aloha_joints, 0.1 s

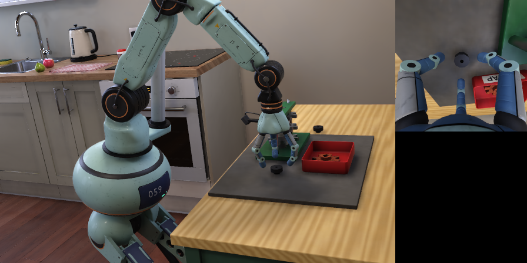R joints -16 20 110 -5 40 -43, 418 125 58, 0 0 -100, 47 88 0, 70, tips 0 -43 147, 37 22 147, -38 21 147. Torso joints 161. Base. Camera 1054 -973 587, -61 73 -31, 79 60 -12
[-0.277, 0.344, 1.915, -0.079, 0.695, -0.749, 0.50, 0.000, -0.043, 0.147, 0.037, 0.022, 0.147, -0.038, 0.021, 0.147, 0.161, 0.000, 0.000, 0.000]

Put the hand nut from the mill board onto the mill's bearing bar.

[-0.279, 0.364, 1.921, -0.082, 0.671, -0.744, 0.42, 0.000, -0.039, 0.147, 0.033, 0.019, 0.147, -0.033, 0.019, 0.147, 0.161, 0.000, 0.000, 0.000]
